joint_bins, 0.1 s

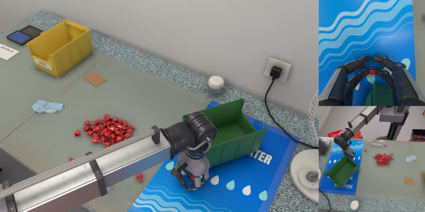R joints -62 159 158 -1 -93 -107, 427 689 16, -1 -5 -100, -98 21 0, 7, tips 18 -12 146, 18 11 147, -18 16 147, -18 -13 147. Torso joints 684. Camera 630 196 899, -38 58 -72, 84 55 0

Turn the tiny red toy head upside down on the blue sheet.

128 128 128 128 128 128 0 128 129 128 128 127 128 128 128 128 128 128 128 128
